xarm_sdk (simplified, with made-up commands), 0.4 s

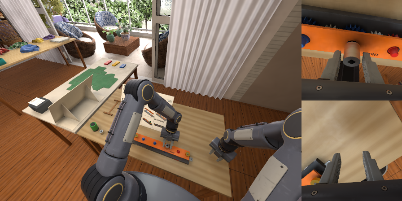R 403 -239 900, 0 0 -100, -57 -82 0, 37. L 383 36 858, -41 -2 -91, 6 -100 0, 36. Base. Camera 50 28 1596, 66 25 -71, 35 -94 0
right.set_servo_cartesian([402.6, -239.4, 899.6, 179.9, 0.2, -35.1])
right.set_gripper_position(284)
left.set_servo_cartesian([382.8, 35.6, 857.8, -179.8, 24.2, 3.6])
left.set_gripper_position(278)
base.move(0.0, 0.0, 0.0)

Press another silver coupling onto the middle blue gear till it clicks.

right.set_servo_cartesian([402.5, -239.6, 899.8, 179.9, 0.2, -35.1])
left.set_servo_cartesian([379.7, 52.2, 893.0, -179.8, 22.5, 3.6])
base.move(-0.1, -0.1, 0.0)
